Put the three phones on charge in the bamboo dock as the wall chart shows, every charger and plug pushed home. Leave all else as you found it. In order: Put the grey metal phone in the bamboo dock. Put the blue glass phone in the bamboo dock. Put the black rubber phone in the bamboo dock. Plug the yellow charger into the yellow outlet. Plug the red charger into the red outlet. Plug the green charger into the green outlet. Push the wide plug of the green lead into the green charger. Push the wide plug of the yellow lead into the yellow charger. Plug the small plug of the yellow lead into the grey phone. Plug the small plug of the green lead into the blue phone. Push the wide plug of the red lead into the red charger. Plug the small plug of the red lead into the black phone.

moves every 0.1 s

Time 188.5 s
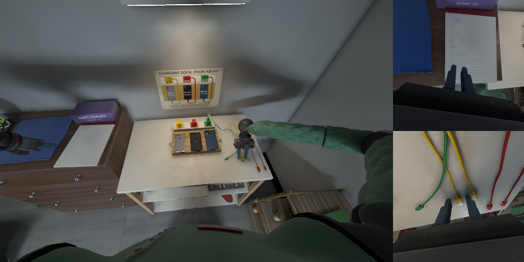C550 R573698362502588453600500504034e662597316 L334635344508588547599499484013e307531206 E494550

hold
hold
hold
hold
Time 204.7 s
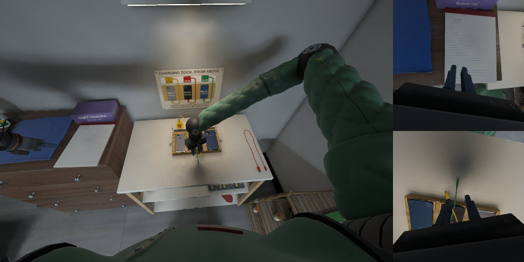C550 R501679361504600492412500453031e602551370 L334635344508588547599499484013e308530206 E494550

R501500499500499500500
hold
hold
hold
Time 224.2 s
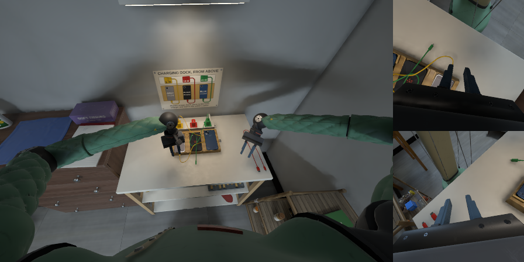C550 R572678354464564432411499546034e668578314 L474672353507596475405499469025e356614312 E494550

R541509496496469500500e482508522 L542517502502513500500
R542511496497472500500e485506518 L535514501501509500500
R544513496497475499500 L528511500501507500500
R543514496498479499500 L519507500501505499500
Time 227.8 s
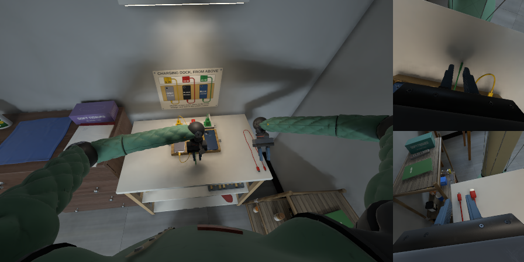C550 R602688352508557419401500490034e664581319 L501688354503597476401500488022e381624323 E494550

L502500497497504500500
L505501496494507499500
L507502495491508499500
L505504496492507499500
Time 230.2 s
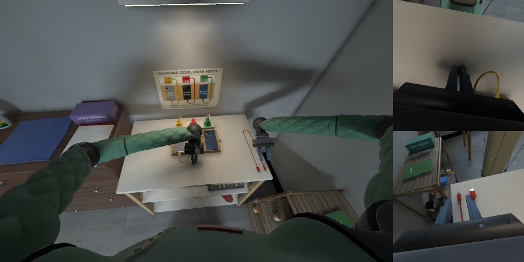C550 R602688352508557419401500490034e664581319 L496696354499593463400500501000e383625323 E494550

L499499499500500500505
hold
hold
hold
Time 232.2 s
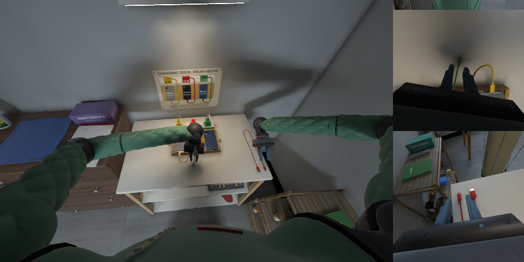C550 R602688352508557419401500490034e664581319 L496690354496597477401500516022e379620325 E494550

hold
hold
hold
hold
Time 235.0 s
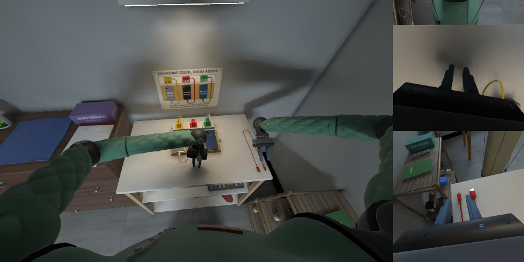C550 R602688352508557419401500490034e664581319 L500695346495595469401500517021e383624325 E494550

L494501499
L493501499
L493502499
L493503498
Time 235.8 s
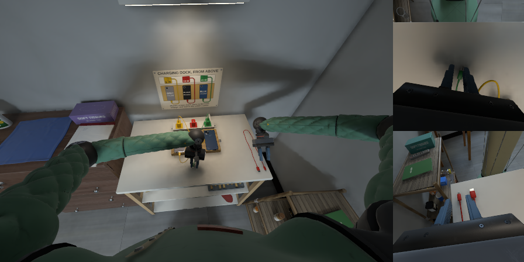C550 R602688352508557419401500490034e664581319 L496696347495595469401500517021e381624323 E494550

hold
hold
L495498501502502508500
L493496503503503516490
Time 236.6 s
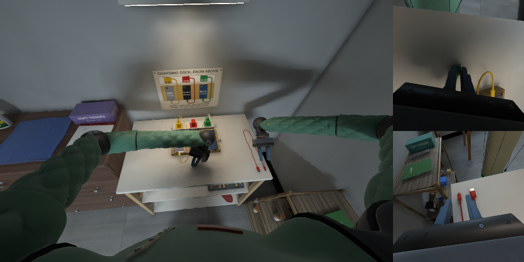C550 R602688352508557419401500490034e663581319 L495697350466591475407471521011e394618334 E494550

L498500500501500504500
hold
hold
hold
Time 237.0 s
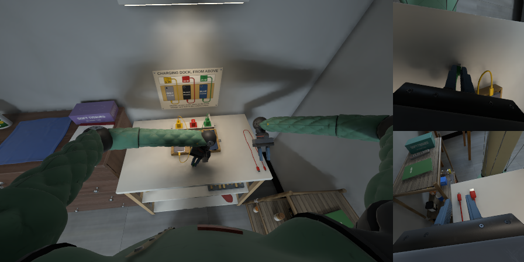C550 R601688352508557419401500490034e663581319 L495697350463590476408467520011e396616337 E494550

hold
L499499499496499496500
L499498499490497492500
L499498499488497491500
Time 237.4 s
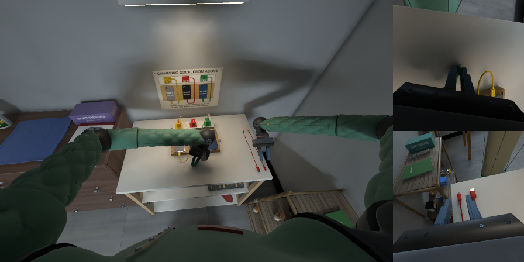C550 R602688352508557419401500490034e663581319 L495697350466590471406472521011e393616335 E494550

L499497499488497491500
L500497499488497491500
L499498499488497491500
L499498500487497491500
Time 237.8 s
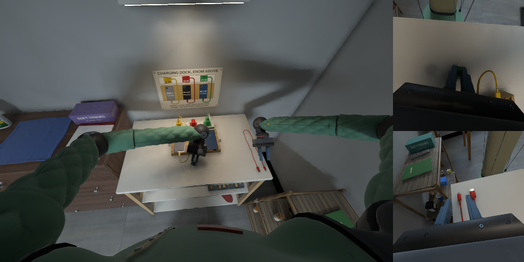C550 R602688352508557419401500490034e664581319 L495696350482586452402490520011e390619332 E494550

L499498500488497492500
L499498499493498494500
hold
hold
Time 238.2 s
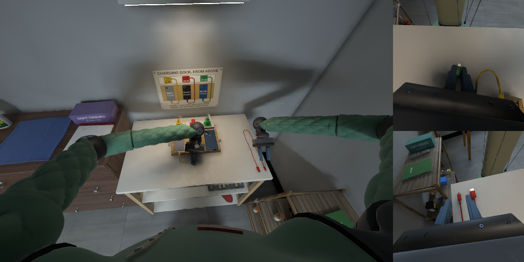C550 R602688352508557419401500490034e664581319 L495696350490581442402500517011e389622329 E494550

hold
hold
L499499499500500500509
L499500499
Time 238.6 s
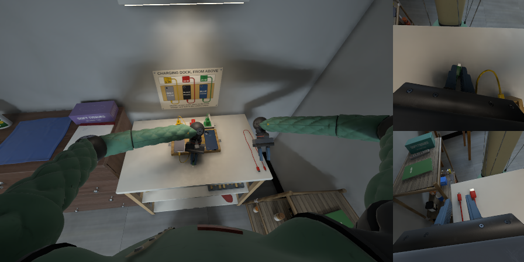C550 R602688352508557419401500490034e664581319 L495696350490581442402500517011e389622329 E494550

L499502498
L500503498
L500503499503500500500
L499502499506500499500
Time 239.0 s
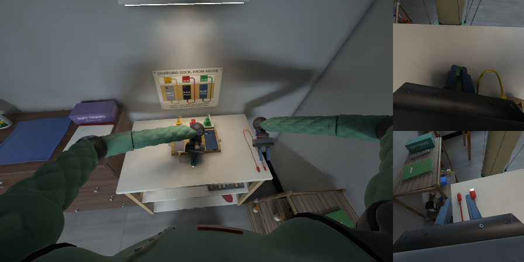C550 R602688352508557419401500490034e664581319 L495697350490582443402500517012e389622329 E494550

L499502498509500498500
L498502498509500498500
L499501498507500499500
L499501499
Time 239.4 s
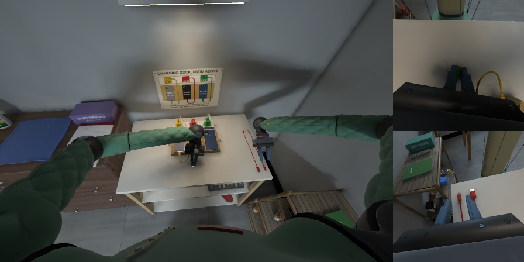C550 R602688352508557419401500490034e664581319 L495698350492588453402500518012e385621328 E494550

hold
hold
L499501499500500500490
hold
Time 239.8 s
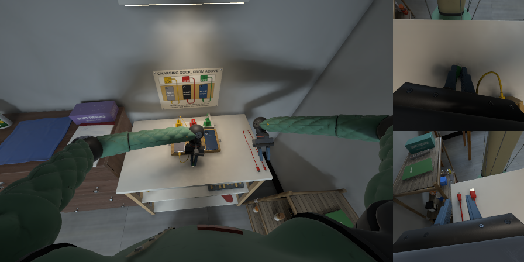C550 R602688352508557419401500490034e664581319 L495698350492588453402500518012e385621328 E494550

L499500499
hold
hold
L499492499
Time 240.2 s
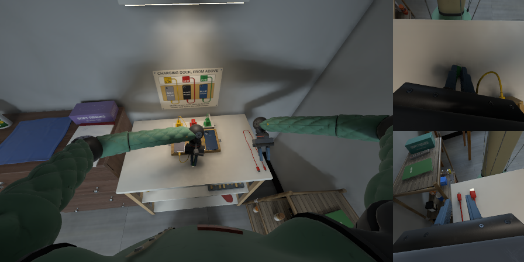C550 R602688352508557419401500490034e664581319 L495698350492588453402500518011e385621328 E494550

L499483499500499500500
L501478500500493500500
L502479500500485500500
L504484500500477500500
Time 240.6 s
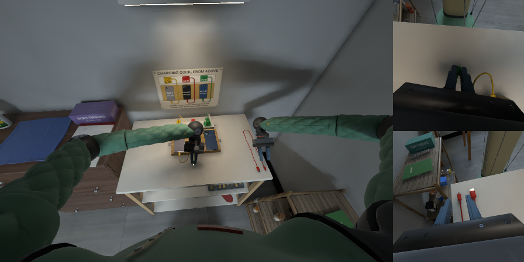C550 R602688352508557419401500490034e664581319 L496690350497588453400500507011e382619328 E494550

L506489501500471500500
L507492501500468500500
L507493502500468499500
L508492502500467499500
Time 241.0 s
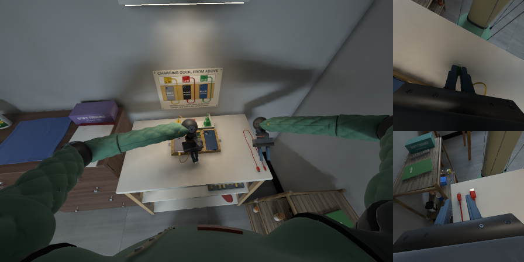C550 R602688352508557419401500490034e664581319 L499686351517588456407500463011e376623321 E494550

L507493502500467500500
L507494502500468500500
L508495502500468499500
L509495502501469499500e494515481
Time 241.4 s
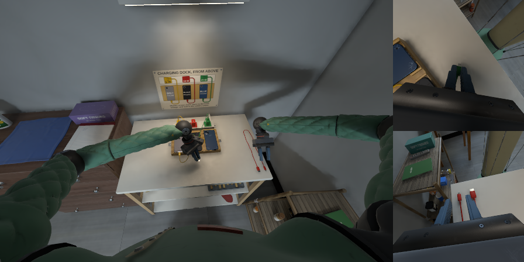C550 R602688352508557419401500490034e664581319 L502684353536588469435499424011e370627313 E494550

L508495503501468500500e496515481
L508495503500468500500
L509496503500468500500
L509497502500468500500
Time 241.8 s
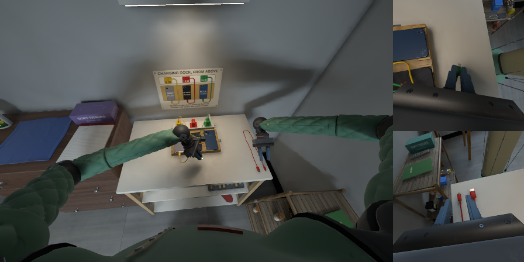C550 R602688352508557419401500490034e664581319 L506683355545588486471499404011e368633305 E494550

L509497502501467500500
L509497503501467500500
L509498503501468500500
L509498503500467500500
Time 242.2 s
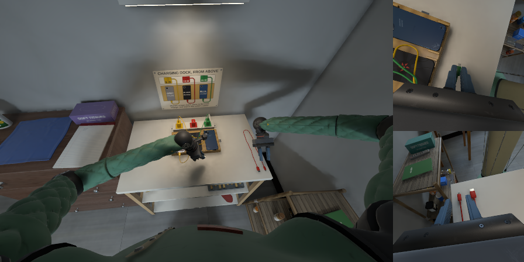C550 R602688353508557419401500490034e664581320 L510682357546588511525500403011e371642297 E494550

L509498502500467500500
L509499502501468500500
L509500502501468501500
L509500503500468501500
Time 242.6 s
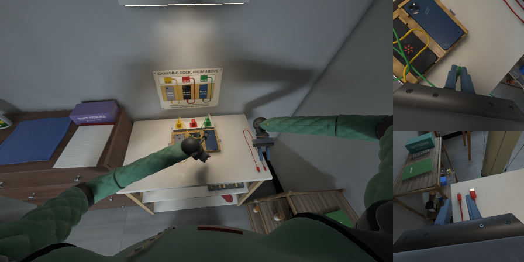C550 R602688353508557419401500490034e664581320 L514682358536588531567499426011e381653290 E494550

L508500503500469501500
L508500502501472501500e532514500
L507501501501475501500e512488532
L506501501500476500500e502466557
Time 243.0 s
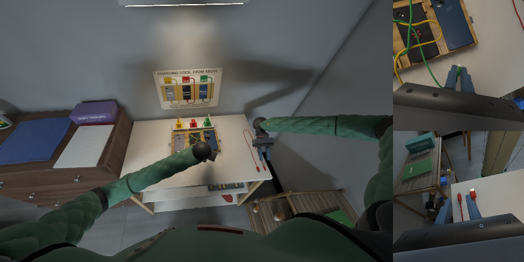C550 R602688353508557419401500490034e663581320 L518683359521588542589500455011e392658291 E494550

L505501504499473500500e507460564
L507502503499469500500e520467555
L509502502499467500500e532480542
L510504502500469500500e536489530
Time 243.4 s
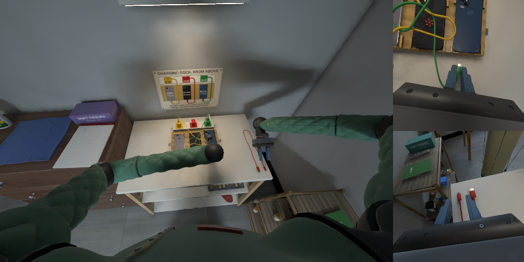C550 R602688352508557418401500490034e663581319 L521684361500588547600500502011e398645312 E494550

L514509507500476500500e536488527
L514513511500485500500e530483528
L508512513499493500500e517479526
L500508511e506481520
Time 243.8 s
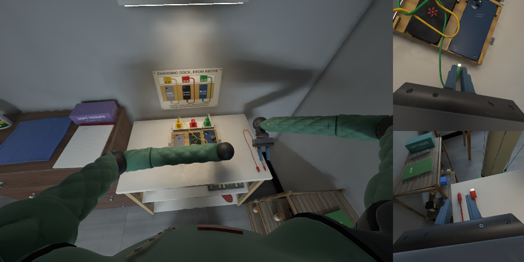C550 R601688352508557419401500490034e663581320 L526690366487588545596500527011e408638324 E494550

L498502506e503488511
hold
hold
hold
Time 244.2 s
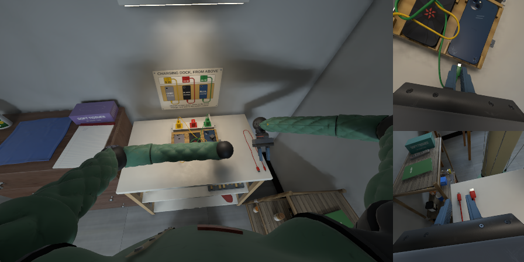C550 R601688352508557419401500490034e663581319 L526691367488588545596500526011e408635326 E494550

hold
hold
hold
L498498504501500500500e503494506
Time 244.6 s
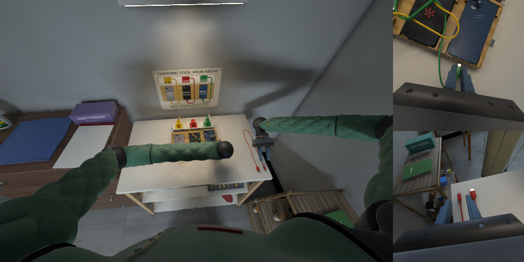C550 R601688352508557419401500490034e663581319 L526691367488588545596500526011e408635326 E494550

L498498508e503488511
L498498508e503486513
L498498506e503487512
L499499503e504488511
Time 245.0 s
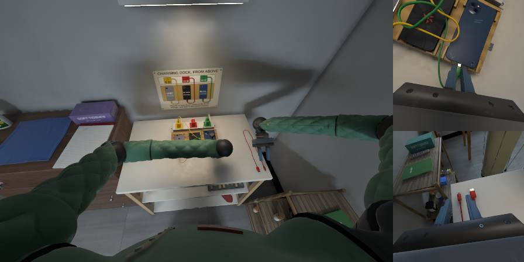C550 R601688352508557419401500490034e663581319 L526691370487588545596500526011e408630330 E494550

Le505488511
L500500501e505489510
L501500501e506489510
Le507488510
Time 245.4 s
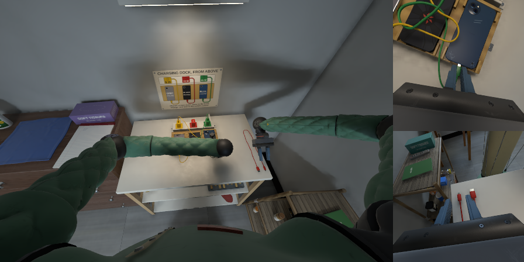C550 R601688353508557419401500490034e663581320 L526691371487588545596500527011e409625335 E494550

L502499501e506488510
L502499501e507489510
L502499501e507489509
Le505492506
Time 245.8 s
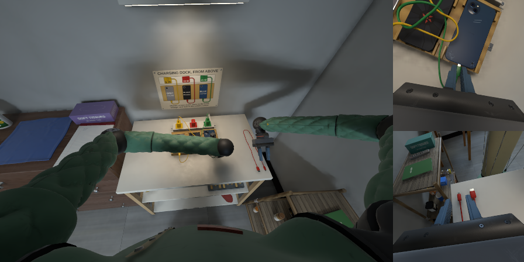C550 R602688353508557419401500490034e663581320 L526690371487588545596501527011e410620339 E494550

L503498502501503499500
L502498502501507499500
L501498502501510499500
L500498502501511499500
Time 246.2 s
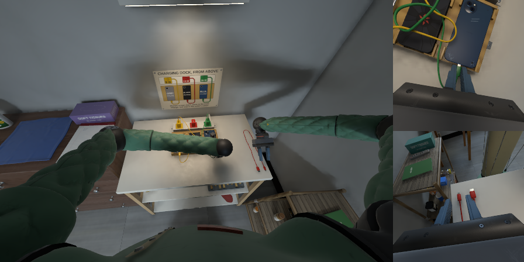C550 R602688353508557419401500490034e663581320 L527691371490588546598501520011e409618340 E494550

L499498503501511499500
L499498504
L498498504
L498498503502501499500
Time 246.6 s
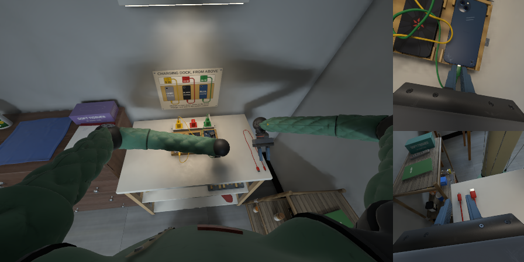C550 R602688353508557419401500490034e663581320 L526691371495589546599501510011e406616340 E494550

hold
hold
hold
L499498506
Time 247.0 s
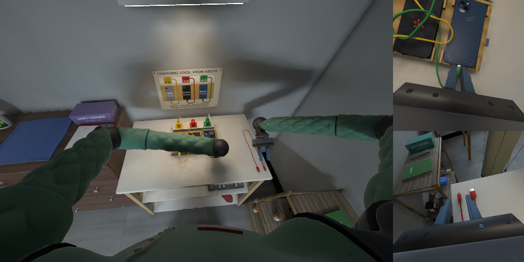C550 R601688353508557419401500490034e663581320 L525691371495588546600500510011e405616340 E494550

L498498509
hold
L499498506
L499499506502500500500
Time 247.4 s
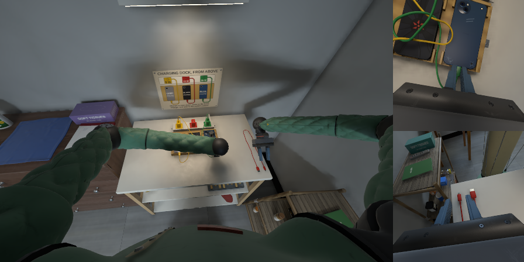C550 R602688353508557419401500490034e663581320 L525691372496589546600500510011e405615340 E494550

hold
hold
L499498504
L499498502502500500519
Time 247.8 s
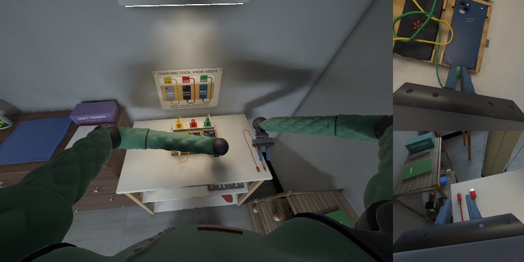C550 R602688353508557419401500490034e663581320 L525691372495589546600500509011e405615340 E494550

L500498501
hold
hold
hold
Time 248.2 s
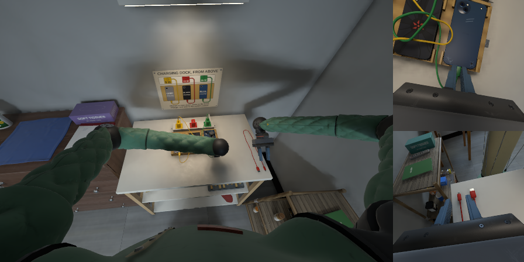C550 R601688352508557419401500490034e663581319 L525691372495589546600500510011e405616340 E494550

hold
hold
hold
hold
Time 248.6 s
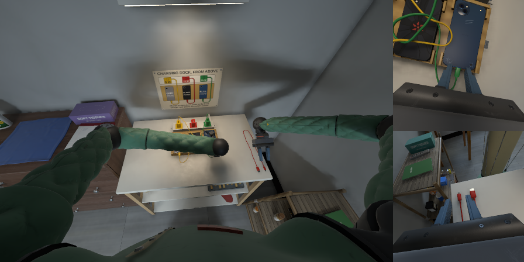C550 R601688352508557419401500490034e663581319 L525691372495588547600500510030e405615340 E494550

hold
L499499499
L499498498
R497500497 L499493496
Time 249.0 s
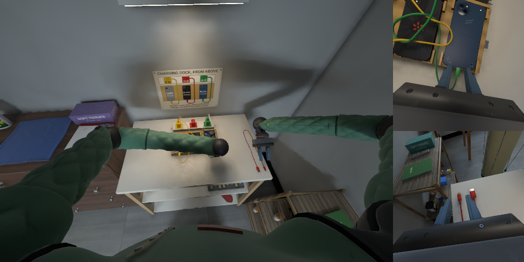C550 R601688352508557419401500490034e663581319 L525691372495588547600500509030e405615340 E494550

R493502494 L499487493
R488504489500501500500 L495479489
R484507484 L487472486500501500500e488488504
R482509482500501500500 L469471486500503500500e469481500
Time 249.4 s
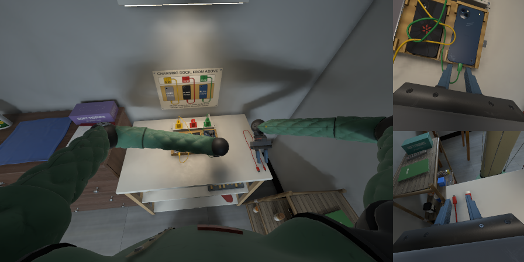C550 R597691348508557418400500490034e663583319 L523683368496588547600500509030e401612340 E494550

R482509483 L451473488500504500500e451478493
R487509488500501499500 L441477490500504500500e442477487
R493510492 L439479490500504500500e441476483
R497508497501501500500 L438480490500505500500e440474478
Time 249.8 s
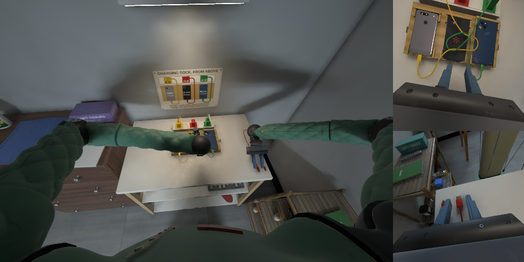C550 R592695343507557418400501491034e661586320 L501672364499588548600500503030e377602335 E494550

R499505499 L439480490500505500500e440472474
L439481489499505500500e440471469
R500499499500500500466 L439482490499505500500e443470465
L437483490500505501500e443470459
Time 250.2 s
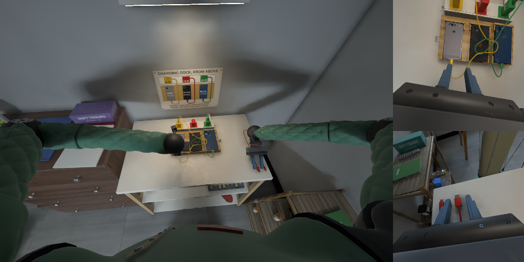C550 R592697343506558419400500492034e661586320 L475665360503588547600500495030e351590322 E494550

L437483490500504500500e445470454
L442484490500504500500e451470454
L445484490500504500500e456470453
L448485491500503500500
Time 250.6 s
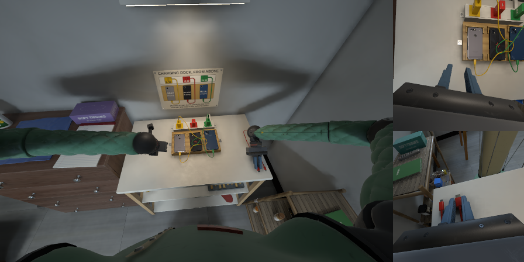C550 R593697344507558418400500492015e662587320 L450658356506588547599500488030e329577301 E494550

L450486492500502500500
L457487493500502500500
L463489494500502500500e480479465
L474492496e488484478
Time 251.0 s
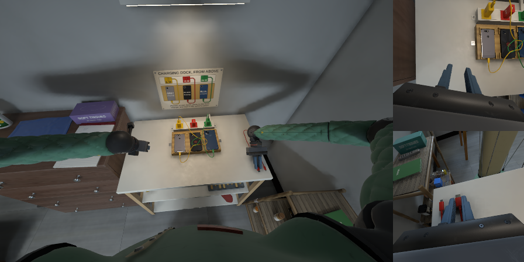C550 R593697344507558419400500492015e662587321 L432653354508588547599499485030e316568281 E494550

L484495497499501501500e494493488
L494498498e498499497
L498499499500500500500
hold
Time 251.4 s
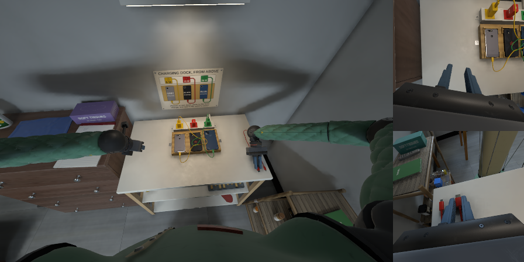C550 R593697344507557418400500492015e662587321 L427652353508588546599500484030e314566276 E494550

L500499498
hold
hold
hold
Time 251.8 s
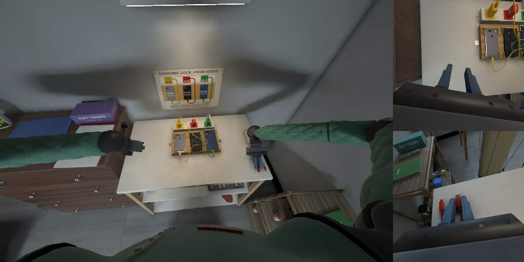C550 R593697344507558418400500492015e662587321 L427652353508588547599500484030e314566276 E494550

L501499499
hold
hold
hold
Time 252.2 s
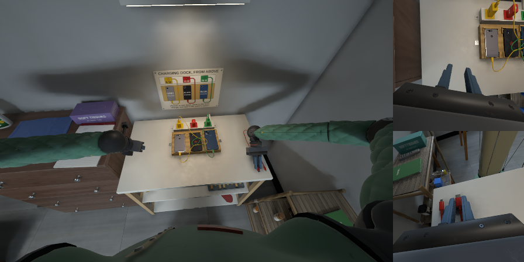C550 R593697344507557418400500492015e662587321 L427652353508588547599500484030e314566276 E494550

R500491499
R500483499500501500500
R497474501502507500500
R494469503505514500500
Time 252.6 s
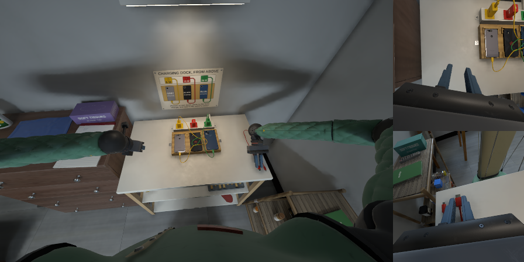C550 R593691344504558419400500496015e665584318 L428652353508588547599500484030e314566276 E494550

R491467506507521499500
R488470509508526499500
R486471511509530498500e519481478
R486471512510531497500
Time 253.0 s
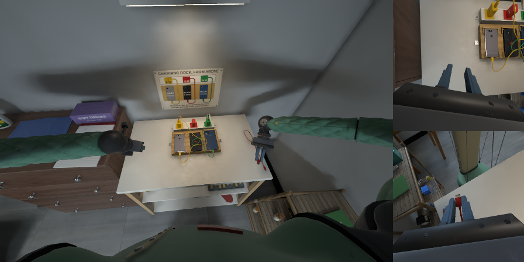C550 R588678348478568430405501532015e674575308 L427652353508588547599500484030e314566276 E494550

R485472513509530496500
R484473513508529495500
R483473513508529494500
R482473514508530494500
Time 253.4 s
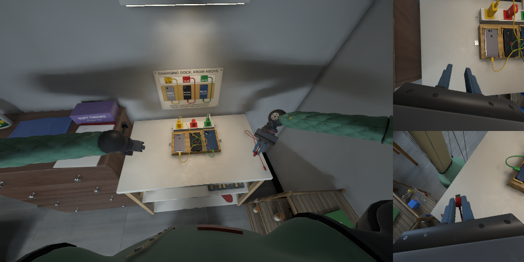C550 R581667354458578454427502569015e682567297 L427652353507588547599500484030e314566277 E494550

R482475514507530493500
R482477515505529492500
R480477516504530491500
R480477516504530491500e499493504 L499499499
